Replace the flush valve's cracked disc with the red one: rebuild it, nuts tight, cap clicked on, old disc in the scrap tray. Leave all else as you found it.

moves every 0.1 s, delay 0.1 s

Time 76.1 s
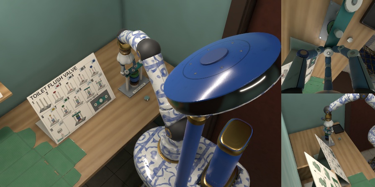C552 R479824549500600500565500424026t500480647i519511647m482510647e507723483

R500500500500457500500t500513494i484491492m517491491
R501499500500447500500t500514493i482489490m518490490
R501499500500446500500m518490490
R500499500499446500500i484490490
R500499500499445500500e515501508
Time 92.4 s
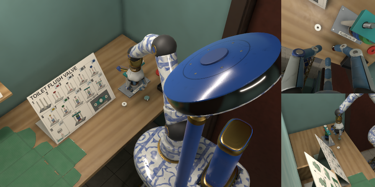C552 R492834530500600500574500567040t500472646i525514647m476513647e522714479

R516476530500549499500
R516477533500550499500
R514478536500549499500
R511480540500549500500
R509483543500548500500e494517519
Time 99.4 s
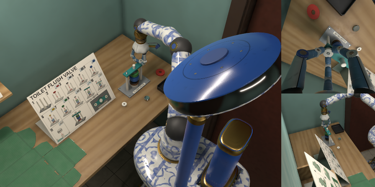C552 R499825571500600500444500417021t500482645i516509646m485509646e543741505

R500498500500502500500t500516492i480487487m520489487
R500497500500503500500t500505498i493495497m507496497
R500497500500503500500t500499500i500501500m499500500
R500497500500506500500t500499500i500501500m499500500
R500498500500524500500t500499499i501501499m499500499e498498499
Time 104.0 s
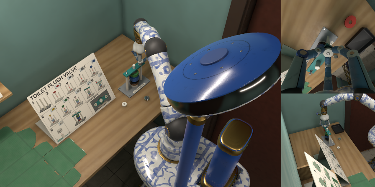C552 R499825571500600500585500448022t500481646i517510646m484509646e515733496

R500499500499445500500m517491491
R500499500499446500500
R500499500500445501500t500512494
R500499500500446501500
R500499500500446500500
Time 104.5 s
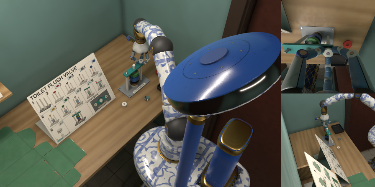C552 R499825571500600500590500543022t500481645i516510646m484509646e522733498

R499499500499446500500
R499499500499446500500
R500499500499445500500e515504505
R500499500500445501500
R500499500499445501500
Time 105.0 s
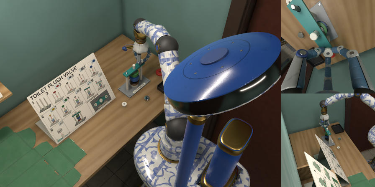C552 R499825571501600500513500599022t500481645i516510646m484509646e528734500

R499499500499446500500
R499499500500446500500
R500499499500446500500
R500499499499446500500t500513494i484490491m518493491
R500499500499445500500
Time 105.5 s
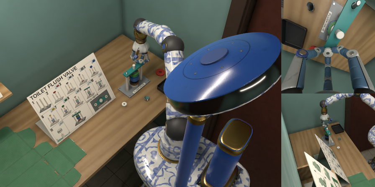C552 R499825571500600500424500565022t500481645i516509646m484508646e534735502

R500499500500445500500e513506504
R500499499500445500500
R500499500499445500500
R500499500499446500500
R500499500500446500500
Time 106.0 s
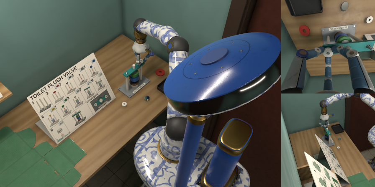C552 R499825571500600500404500472022t500481646i517509646m485509646e539739504

R500499500500449500500
R500499500500467500500
hold
hold
R500499500500500500500t500508497i488493494m510494495
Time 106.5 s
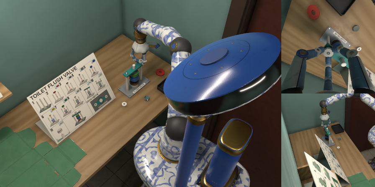C552 R499825571500600500443500418022t500481645i517509646m485510646e542741505

hold
Rt500506498i491494496m508495496
R500499500500501500500t500502499i497498499m503499499
R501498500500502500500t500500499i500501500m500501500
R501498500500503500500t500499500i501501500m499501500
R501499500500507500500t500498499m499501499
R500499500500524500500t500497500i502501499m499500499e499498499
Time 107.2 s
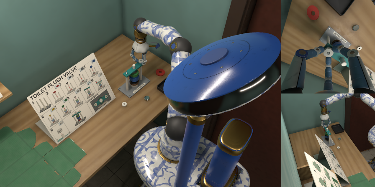C552 R500824571500600500440500420026t500479646i519510647m483511646e542741505

R500500499500542500500t500496500i504502499m496502499
R500500499500553500500t500496501i504502500m495502501
R500500500501555500500i503502501
R500499500501555500500t500498501
R500499500500555500500
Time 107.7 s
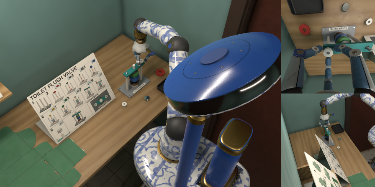C552 R499824571500600500402500478035t500474646i523512646m478513646e539738504

R499499500500554500500m499500500e491497497
R500500500500554500500
R501500500500555500500
R500499500500555500500
R500500500500554500500
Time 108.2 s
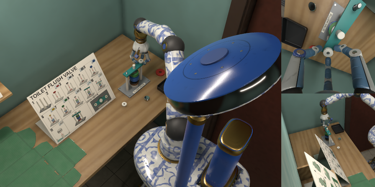C552 R499824571500600500436500577037t500473647i523513647m477513647e534735502

R500500500500554500500
R500499500500555499500e491498497
R500499500501554499500
R500500499501554500500
R500500499501555500500
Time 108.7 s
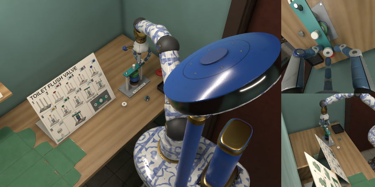C552 R499824571500600500529500596037t500473647i523513647m477513647e528734500

R500500500500555500500
R500499500500554500500
R500499500500554500500
R500499500501555500500
R500500500501554499500e491500497
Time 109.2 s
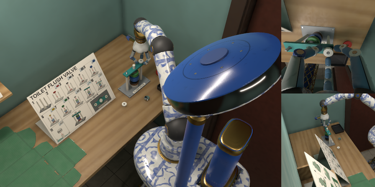C552 R499824571500600500596500527037t500473647i523513647m477513647e521733498

R500500500500554499500
R500500500500554500500
R500500500500555500500
R500501499501555500500
R500501500501551499500
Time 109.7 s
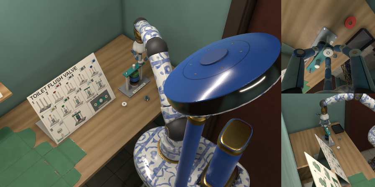C552 R499824571500600500575500434037t500473647i523513647m477513647e516733496

R500500500500532500500
hold
R500500500500502500500
hold
hold
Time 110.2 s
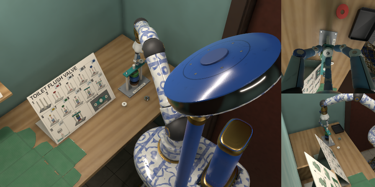C552 R499825571500600500544500410037t500473647i523513647m477513647e513734495

R501500500500499500500t500503500i497499500m502499500
R501500500500498500500t500505500i495498500m504497500
R500500500500497500500t500505500i495497500
R500500500500497500500t500505500i495497500m504497500
R500500500500497500500t500502499i497498499m503499499
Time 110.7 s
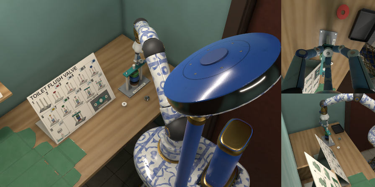C552 R499825571500600500546500411029t500478647i519511647m480511647e513734495

R500500500500494500500t500506497i492495496m508496496
R500500500500476500500t500509496i489494494m510494495
R500499500500457500500i489493494m510495495
R500499499500447500500t500509496i488492494m512494495
R500499499499445500500t500511495i487491492m514493493e514498504
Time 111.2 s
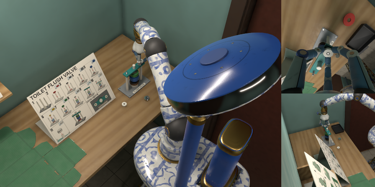C552 R499825571500600500580500440023t500481646i516510646m483509645e514733496

R500499500499445500500t500512494i485490491m515492492
R500499500500446501500t500514494i482489490m516491491
R500499500500446501500i483489490
R500499500500446500500
R500499500500446500500
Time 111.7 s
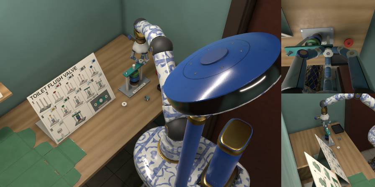C552 R499825571500600500594500534022t500481646i516510646m484509645e521733498

R500499500499445500500
R500499500499446500500e514503505
R500499500500445500500
R500499500500445501500
R500499500499445500500
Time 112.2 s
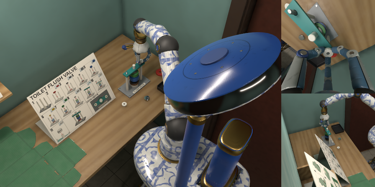C552 R499825571500600500523499597022t500481646i516510646m483509645e527733500

R500499500499446500500
R500499500500446500500
R500499500500446500500
R500499500499445500500e513506505
R500500500499445500500
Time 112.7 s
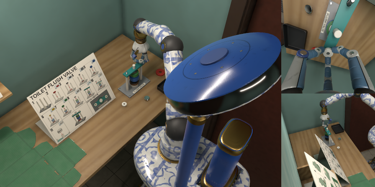C552 R499825571501600500439500579022t500481646i516510646m483509645e532735501

R500500500500446501500i484488490m517492491
R500499500500446500500
R500499500499446500500
R500500500499446500500
R500499500500445500500e512507504
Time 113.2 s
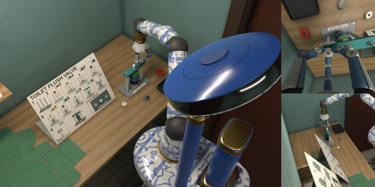C552 R499825571500600500402500482022t500481646i517509646m484509645e538738504

R500499500500445500500
R500500500500449500500
R500499500500468500500
R500499500500488500500i483489490m515490491
Rt500511494i486491492m512492493
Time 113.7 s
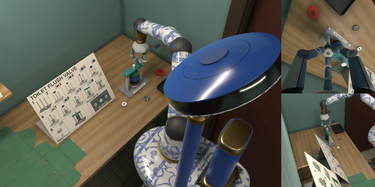C552 R499825571501600500443500418022t500481646i517509646m484510645e543741505

Rt500509496i488493494m510493495
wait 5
R500498500500501500500t500505498i494496497m505497498
R500497500500502500500t500501500i499500500m501500500
R500498500500503500500t500499500i501500500m499500500
R500498500500506500500t500498500i501501500m499500500
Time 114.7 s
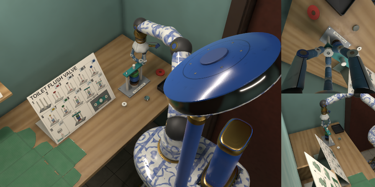C552 R499824571500600500442500419025t500480646i518510647m483511646e543741505

R500499500500524500500t500498499i501501499m498500499
R500500499500543500500t500497499i502501499m498501499
R500500499500552500500t500495500i503502500m495503500
R500499500500554500500i503502501e493495497
R500499500500555500500t500497501
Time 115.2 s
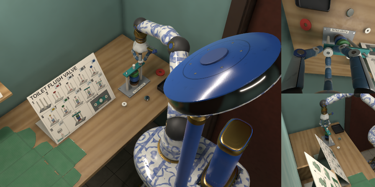C552 R499824571500600500405500468033t500475646i521512646m479512646e540738504

R501500500500555500500
R500500500501555500500i501501500m499500501
R500500500501555500500
R500499499500555500500
R500499500500554500500e491498497
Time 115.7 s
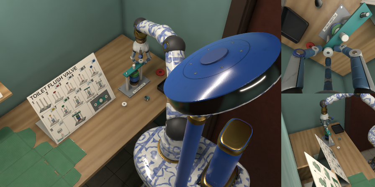C552 R499824571500600500422500563038t500473647i523513647m477514647e535735502

R500500500500554500500
R500500500500555500500
R500499500500555500500
R500499500500555500500
R500500500500554500500
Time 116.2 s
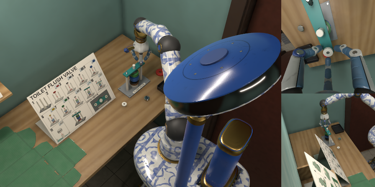C552 R499824571500600500510500599038t500473647i523513647m477514647e529734500

R500500499501554499500e491497497
R500500499501555499500
R500499500501555500500
R499499500500555500500
R500499500500555500500
